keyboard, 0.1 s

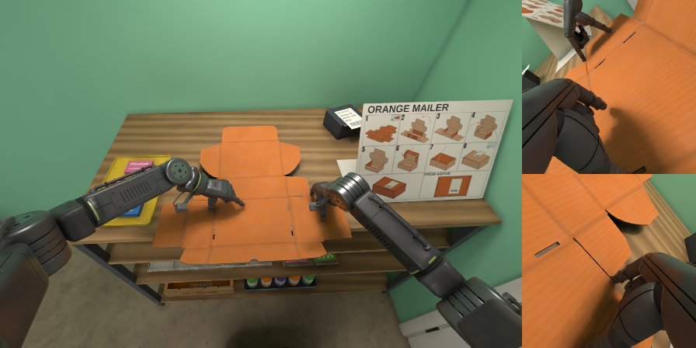R 172 617 401, 2 100 -6, -18 7 98, 61, tips 12 -10 103, 12 89 104, 5 37 63, -8 34 55, -18 33 50. L -102 613 393, 12 99 2, -98 12 -15, 59, tips 13 9 103, 13 -87 104, 5 -37 62, -9 -33 56, -17 -32 50. Base. Head -3 49. Camera 630, 0 76 65, 100 0 0

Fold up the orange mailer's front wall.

R> a1 r10 s2 x1 L> x2
